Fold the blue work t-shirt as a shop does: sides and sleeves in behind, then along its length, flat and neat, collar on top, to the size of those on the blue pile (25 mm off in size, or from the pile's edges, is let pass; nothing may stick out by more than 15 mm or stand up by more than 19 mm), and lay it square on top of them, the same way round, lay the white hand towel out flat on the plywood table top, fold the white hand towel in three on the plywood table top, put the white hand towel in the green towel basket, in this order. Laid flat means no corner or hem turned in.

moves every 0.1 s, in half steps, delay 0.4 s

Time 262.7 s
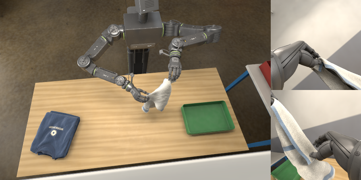C564 R527733352592540494509466406043t512511605i518566606m504568606r489566603l476569593e419728414 L553683355489567426510574566001t513471605i518458606m502458607r488459604l477461592e629681436

hold
hold
hold
R496498503
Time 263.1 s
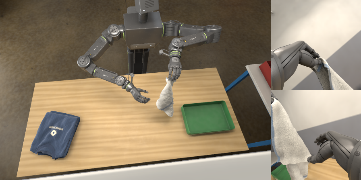C564 R527733352592540494509466406051t512508605i518571605m504571606r489571602l477573592e419728414 L553683355489567426510574566001t513471605i518458606m502458607r488459604l477461592e629681436

R492500502
R487502502
R486502501
R486502501
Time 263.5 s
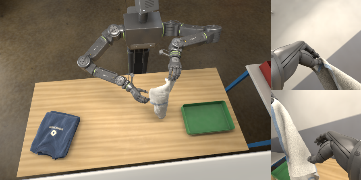C564 R526733352592540494509466406051t512508604i518571605m504571606r489571602l477573592e419728414 L553683355489567426510574566001t513471605i518458606m502458607r488459604l477461592e629681437

R486502501
R486502501
R486502501
R488502501
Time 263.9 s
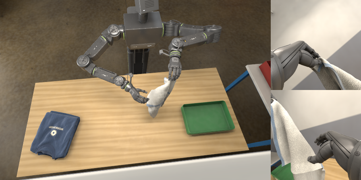C564 R524734352592540494509466406051t512508604i518571605m504571606r489571602l477573592e418727415 L553683356489567426510574566001t513471605i518458606m502458607r488459604l477461592e629681437

hold
R496500503
hold
hold
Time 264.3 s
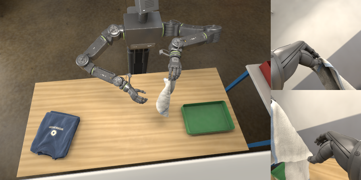C564 R522734352592540494509466406051t512508604i518571605m504571606r489571602l477573592e416727416 L553683355489567426510574566001t513471605i518458606m502458607r488459604l477461592e629681437

hold
hold
hold
hold
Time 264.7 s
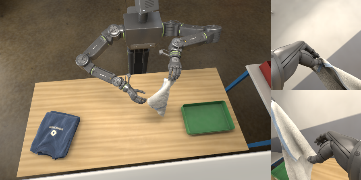C564 R521735352592540494509466406051t512508604i518571605m504571606r489571602l477573592e416727416 L553683355489567426510574566001t513471605i518458606m502458607r488459604l477461592e629681436

R500498504
hold
hold
hold
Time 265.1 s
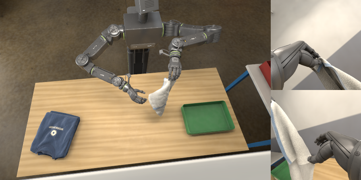C564 R521735352592540494509466406051t512508604i518571605m504571606r489571602l477573592e416727416 L553683355489567426510574566001t513471605i518458606m502458607r488459604l477461592e629681436

R501500503
hold
hold
hold
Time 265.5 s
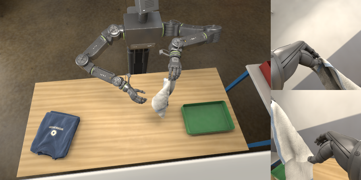C564 R521735352592540494509466406051t512508604i518571605m504571606r489571602l477573592e416727416 L553683356489567426510574566001t513471605i518458606m502458607r488459604l477461592e629681436

hold
hold
hold
hold
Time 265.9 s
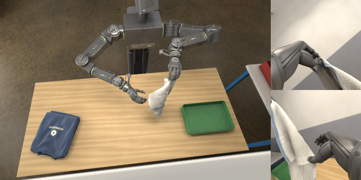C564 R522735352592540494509466406051t512508604i518571605m504571606r489571602l477573592e416727416 L553683355489567426510574566001t513471605i518458606m502458607r488459604l477461592e629681436

hold
hold
hold
hold
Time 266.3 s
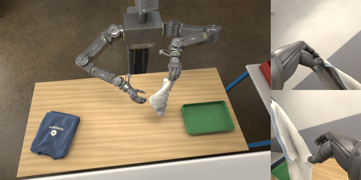C564 R522735352592540494509466406051t512508604i518571605m504571606r489571602l477573592e416727416 L553683355489567426510574566001t513471605i518458606m502458607r488459604l477461592e629681436

hold
hold
hold
hold
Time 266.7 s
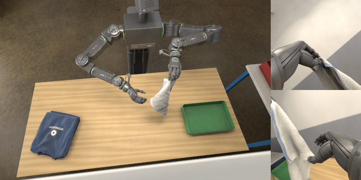C564 R522735352592540494509466406051t512508604i518571605m504571606r489571602l477573592e416727416 L553683355489567426510574566001t513471605i518458606m502458607r488459604l477461592e629681436

hold
hold
hold
hold
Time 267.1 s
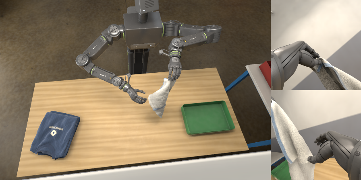C564 R522735352592540494509466406051t512508604i518571605m504571606r489571602l477573592e416727416 L553683355489567426510574566001t513471605i518458606m502458607r488459604l477461592e629681436

hold
hold
hold
hold
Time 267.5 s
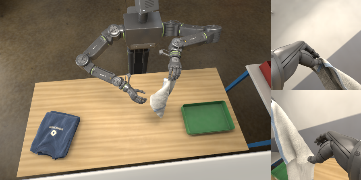C564 R522735352592540494509466406051t512508604i518571605m504571606r489571602l477573592e416727416 L553683355489567426510574566001t513471605i518458606m502458607r488459604l477461592e629681436

hold
hold
hold
hold
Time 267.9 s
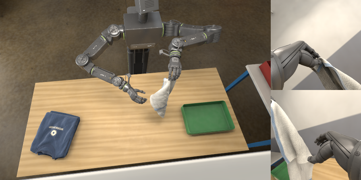C564 R522735352592540494509466406051t512508604i518571605m504571606r489571602l477573592e416727416 L553683355489567426510574566001t513471605i518458606m502458607r488459604l477461592e629681436

hold
hold
hold
hold
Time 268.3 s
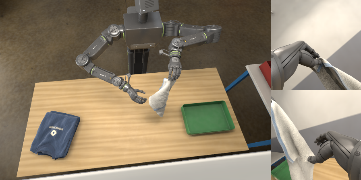C564 R522735352592540494509466406051t512508604i518571605m504571606r489571602l477573592e416727416 L553683355489567426510574566001t513471605i518458606m502458607r488459604l477461592e629681436

hold
hold
hold
hold
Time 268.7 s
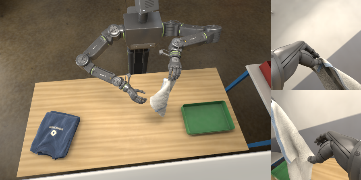C564 R522735352592540494509466406051t512508604i518571605m504571606r489571602l477573592e416727416 L553683355489567426510574566001t513471605i518458606m502458607r488459604l477461592e629681436

hold
hold
hold
hold
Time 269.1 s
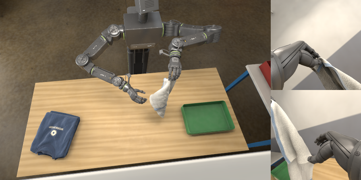C564 R522735352592540494509466406051t512508604i518571605m504571606r489571602l477573592e416727416 L553683355489567426510574566001t513471605i518458606m502458607r488459604l477461592e629681436

hold
hold
hold
hold
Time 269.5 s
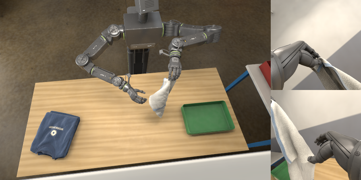C564 R522735352592540494509466406051t512508604i518571605m504571606r489571602l477573592e416727416 L553683355489567426510574566001t513471605i518458606m502458607r488459604l477461592e629681436

hold
hold
hold
hold
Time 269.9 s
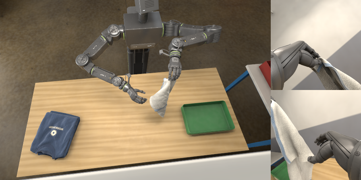C564 R522735352592540494509466406051t512508604i518571605m504571606r489571602l477573592e416727416 L553683355489567426510574566001t513471605i518458606m502458607r488459604l477461592e629681436

hold
hold
hold
hold
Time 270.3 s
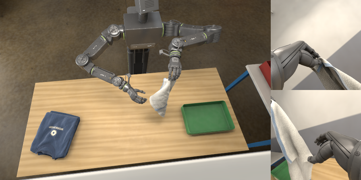C564 R522735352592540494509466406051t512508604i518571605m504571606r489571602l477573592e416727416 L553683355489567426510574566001t513471605i518458606m502458607r488459604l477461592e629681436

hold
hold
hold
hold
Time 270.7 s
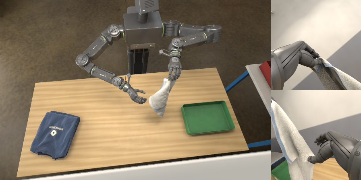C564 R522735352592540494509466406051t512508604i518571605m504571606r489571602l477573592e416727416 L553683355489567426510574566001t513471605i518458606m502458607r488459604l477461592e629681436

hold
hold
hold
hold
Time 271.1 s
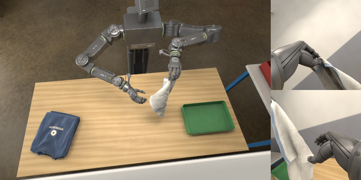C564 R522735352592540494509466406051t512508604i518571605m504571606r489571602l477573592e416727416 L553683355489567426510574566001t513471605i518458606m502458607r488459604l477461592e629681436

hold
hold
hold
hold
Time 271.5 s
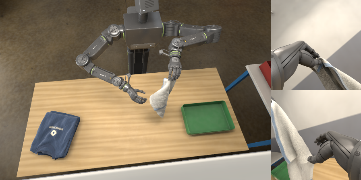C564 R522735352592540494509466406051t512508604i518571605m504571606r489571602l477573592e416727416 L553683355489567426510574566001t513471605i518458606m502458607r488459604l477461592e629681436

hold
hold
hold
hold
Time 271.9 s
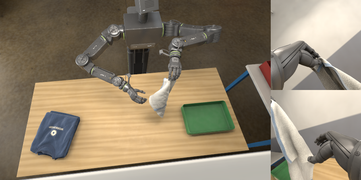C564 R522735352592540494509466406051t512508604i518571605m504571606r489571602l477573592e416727416 L553683355489567426510574566001t513471605i518458606m502458607r488459604l477461592e629681436

hold
hold
hold
hold
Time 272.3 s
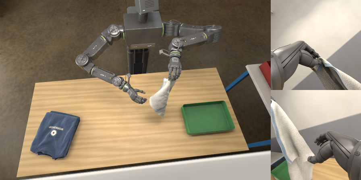C564 R522735352592540494509466406051t512508604i518571605m504571606r489571602l477573592e416727416 L553683355489567426510574566001t513471605i518458606m502458607r488459604l477461592e629681436

hold
hold
hold
hold
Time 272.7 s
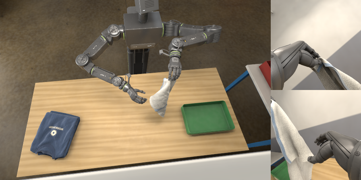C564 R522735352592540494509466406051t512508604i518571605m504571606r489571602l477573592e416727416 L553683355489567426510574566001t513471605i518458606m502458607r488459604l477461592e629681436

hold
hold
hold
hold
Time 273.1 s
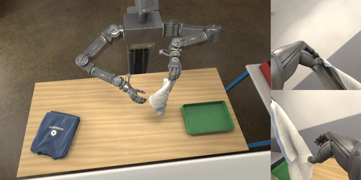C564 R522735352592540494509466406051t512508604i518571605m504571606r489571602l477573592e416727416 L553683355489567426510574566001t513471605i518458606m502458607r488459604l477461592e629681436

hold
hold
hold
hold
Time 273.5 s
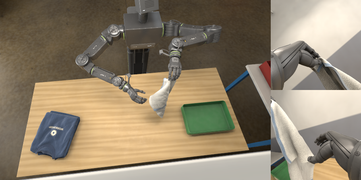C564 R522735352592540494509466406051t512508604i518571605m504571606r489571602l477573592e416727416 L553683355489567426510574566001t513471605i518458606m502458607r488459604l477461592e629681436

hold
hold
hold
hold
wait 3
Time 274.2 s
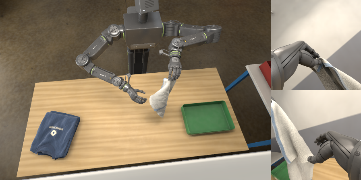C564 R522735352592540494509466406051t512508604i518571605m504571606r489571602l477573592e416727416 L553683355489567426510574566001t513471605i518458606m502458607r488459604l477461592e629681436

hold
hold
hold
hold
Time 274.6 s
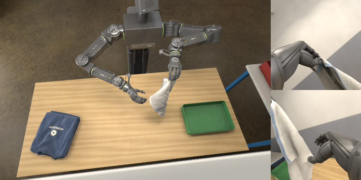C564 R522735352592540494509466406051t512508604i518571605m504571606r489571602l477573592e416727416 L553683355489567426510574566001t513471605i518458606m502458607r488459604l477461592e629681436

R487500507503506495500t500503500i500498500m500498500r500498500l500498500 L496498500
R476502512506512492500t500506500i500495500m500495500r500495500l500495500 L493498496500498500500
R465504515508518489500i500495500m500495500r500495500 L490498493
R464504517509520487500t500505500i500495500m500495500r500495500l500496500 L490498493
R464506517509520487500t500504500i500495500m500495500r500495500l500495500 L490498493498498499500
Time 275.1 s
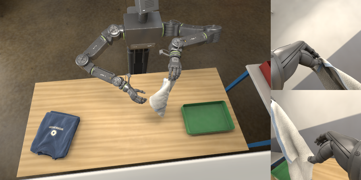C564 R521735352592539493507467406048t512509604i518570605m504570606r489570602l477572592e416728417 L553683355489567426510574566001t513471605i518458606m502458607r488459604l477461592e629681436

R469506515509520487500t500501500i500498500m500499500 L491498491
R481506510507522486500t501509499i500495499m500497499 L489500487500496500500e481490485
R493508505506526485500t500501500i500498500m500498500 L485500481500494500500
R503508504505528482500t500506499i500496499m500497499 L484498475500492500500
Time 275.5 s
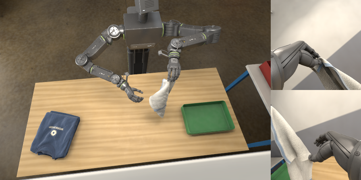C564 R515736355593533484494472404036t513515604i518563605m504563606r489564602l477565592e413734423 L551683353490567426509574566001t513471605i518458606m502458607r488459604l477461592e627680435

R506508501505528482500t500498500i500501500m499500500 L482498475
R508508502505528482500 L482498475498494499500
R508508502504530484500t500497501i500502501e541558504 L484498475497494501500
R509508505504530484500e546556504 L484498475499492502500
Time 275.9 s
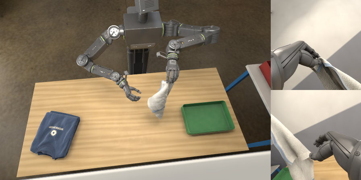C564 R513737355593526474480476405029t513519604i518560605m504561605r489562602l477564592e414743427 L549683350492567426508574567001t513471605i518458606m502458607r488459604l477461592e623679432

R510506503504530484500m501500500e548556503 L482498475500492500500
R510508503504530484500e552556505 L482498475500492500500
R508508502505530482500e556554505 L482498475498494499500
R510508503505530482500e559550504 L483498473498494499500
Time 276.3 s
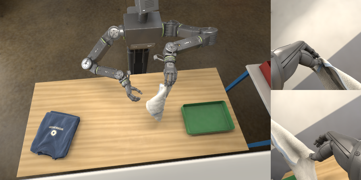C564 R514738354589518459462482409032t513517604i518562605m503562605r489562602l477564592e420753428 L546683345494567426505574567001t513471605i518458606m502458607r488459604l477461592e618678428

R510506503504530484500 L483498473498492499500
R510506503504530484500 L482498475500492500500
R511506501504528484500 L483498477499494502500
R512506499503524486500 L485498481499496502500
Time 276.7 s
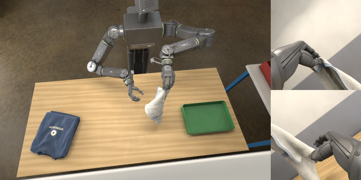C564 R515739354581511443443490418032t513517605i518562605m504562605r489562602l477564592e429762429 L543683340498567426502574567001t513471605i518458606m502458607r488459604l477461592e613677424

R514502499499518488500e558534506 L490498485
R515500497498514492500e554530508 L494498490500496500500
R515500497497512494500e553528510 L495498493
R514500496498512495500e553526510 L494498494
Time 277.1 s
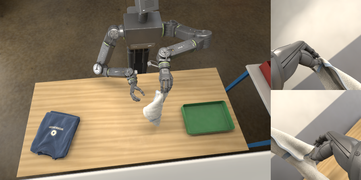C564 R517740353572505431431497428032t513517605i518562605m504562605r489562602l477564592e439769430 L540683335500567426499574567001t513471605i518458606m502458607r488459604l477461592e608677420

R512500495498512495500e551522511 L494498494498498499500
Re538516509
R504498500499504497500 L498498499
hold
